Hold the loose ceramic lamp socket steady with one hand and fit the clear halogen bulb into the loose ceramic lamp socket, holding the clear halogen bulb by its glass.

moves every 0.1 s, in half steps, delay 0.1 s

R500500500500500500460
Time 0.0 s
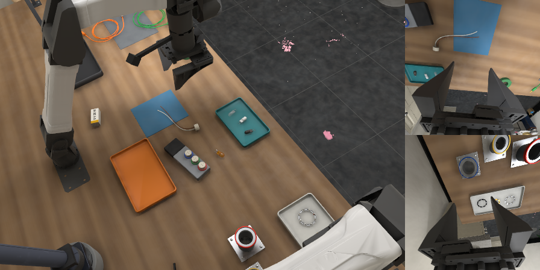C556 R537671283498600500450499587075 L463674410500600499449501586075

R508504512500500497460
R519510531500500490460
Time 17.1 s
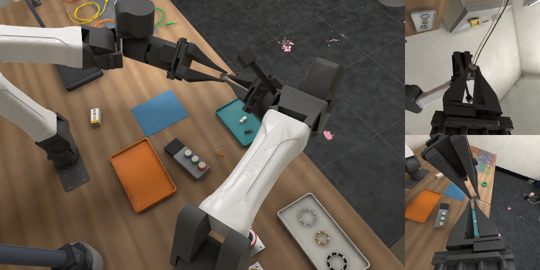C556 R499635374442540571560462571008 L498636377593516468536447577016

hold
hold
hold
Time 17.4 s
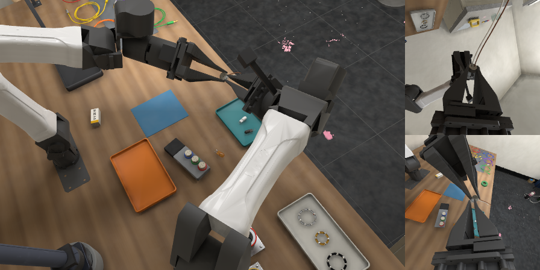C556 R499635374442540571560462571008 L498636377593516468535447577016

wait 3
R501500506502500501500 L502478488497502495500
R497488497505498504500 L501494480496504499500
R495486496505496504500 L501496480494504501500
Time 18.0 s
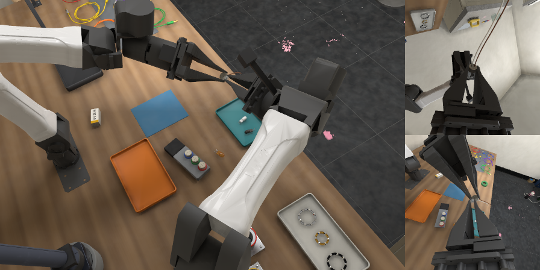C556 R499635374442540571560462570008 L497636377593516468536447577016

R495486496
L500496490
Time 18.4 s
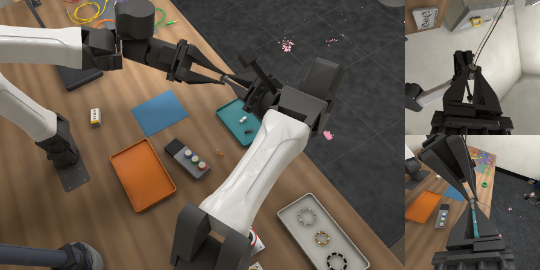C556 R499634374441539571560462570008 L498636375593516466537448577016

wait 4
R498492499504498498500 L501494498504502495500
R500494497505498497500 L502494501509502495500
R501494498507498495500 L502494504
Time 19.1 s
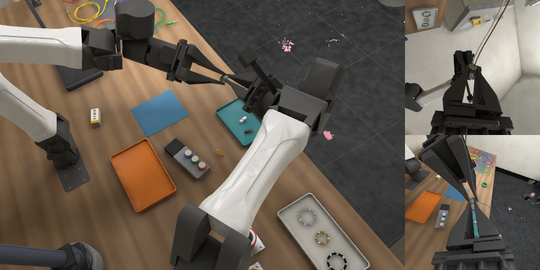C556 R499634374441539571560462570008 L497636375593516466537449577016

L502494504509502495500
L502494501
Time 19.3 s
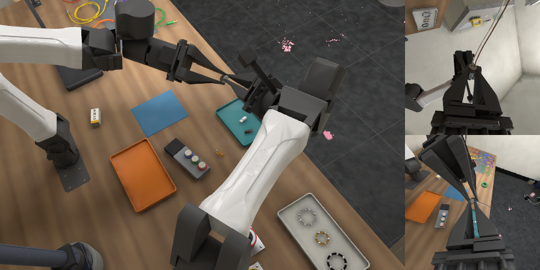C556 R500634373441539571560462570008 L498636375593516467537447577016

hold
hold
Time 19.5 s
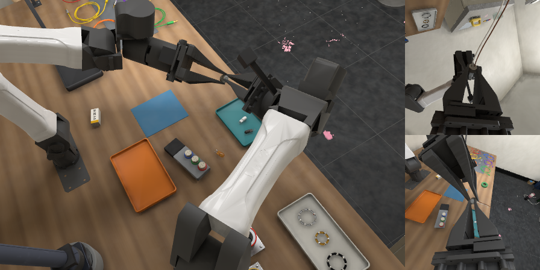C556 R500634373442539571560461570008 L498636375593516467537446576016

hold
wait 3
R502506501500500497500 L502480494502504491500
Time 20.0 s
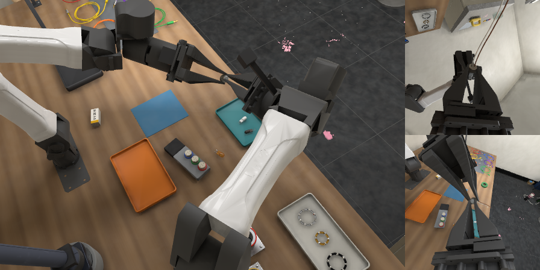C556 R500634373442539571560461570008 L498636375593516467537446576016

R503516505497502497500 L503464487503508487500
R505532509491504498500 L503442477504512480500
R507550514485506496500 L503420468506516471500
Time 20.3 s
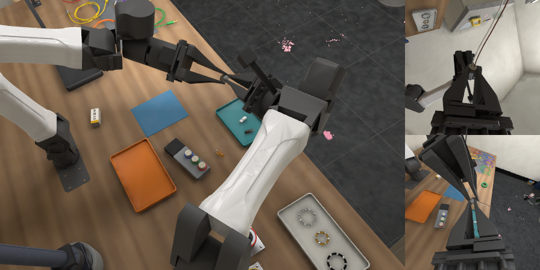C556 R499634373441539571559461570008 L498636375593516466537446575016

R510572519479510493500 L501392454506522461500
R513596521474512491500 L499362442508530450500
R515626526465514489500 L491326423512538435500
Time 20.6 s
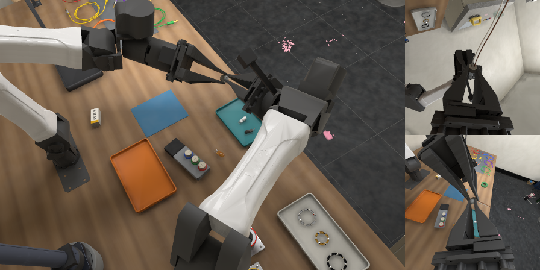C556 R499635374441539571559461571008 L498635375593515465537445575016

R515658528456516487500 L482286405517548420500
R517694530446520484500 L466246384519558404500
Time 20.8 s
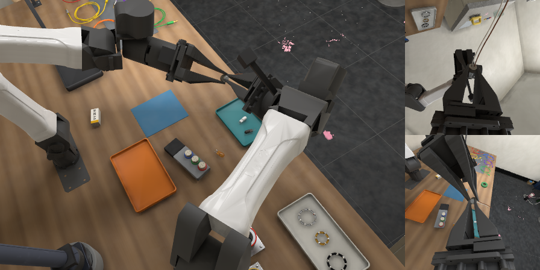C556 R499635374442540571559461571008 L498634374592514465537445575016

R517728532437522479500 L448206361525568388500
R519758531428524477500 L430174346528576375500
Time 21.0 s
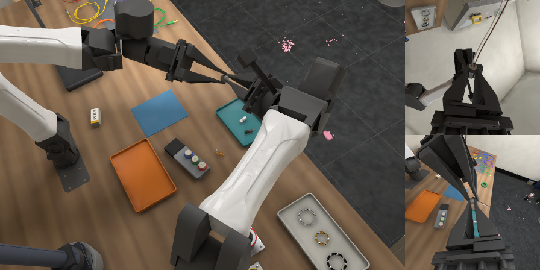C556 R499635374442540571559461571008 L498634374592513464537444574016

R520780529421526473500 L413152335533582366500
R521784528418526474500 L409146334532582363500
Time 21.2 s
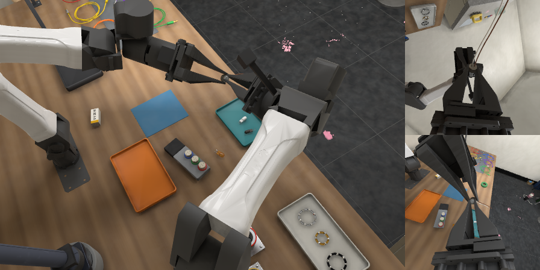C556 R499636374442541571559461571008 L498633373592512463538444574016

R520772527422526475500 L413162342533578369500
R519708524440522482500 L443236383523558400500
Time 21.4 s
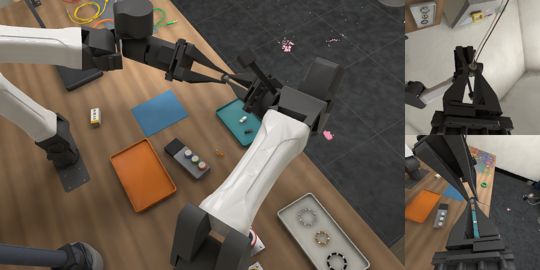C556 R499637375442541570559462571009 L498632372592511462538444574016

R516632518462516489500 L476322431515536432500
R514566509481510495500 L490406471508516465500
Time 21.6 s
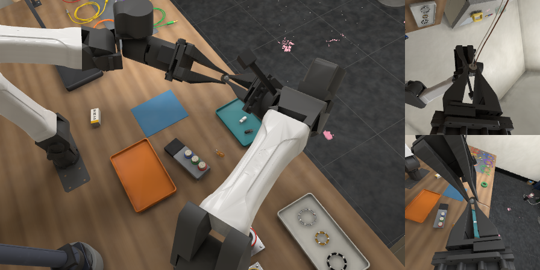C556 R499637375442541571559461571008 L498632372592511462538444574016

R510514498494504501500 L496474502505500491500
R508504496497502500500 L498488509504498495500
R505506497 L498486506504498495500
R507508498 L499484504
hold
R503510500
R503508500496502499500 L499484502504500495500
R501492496503500500500 L496504507502496501500
R499474492507498501500 L496524515498494509500
R496460489512496502500 L493540521499490514500
R496452486516494503500 L494552523498488519500
R494450485 L494554523498488522500
R495454488514494501500 L493548521498490519500
R498472493510496500500 L495524509498496509500
R501492498503500500500 L498498499500500500500
R500496500 L498492496500502497500
R500496500501500498500
L500492497
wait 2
R503494500503500500510 L500494500
hold
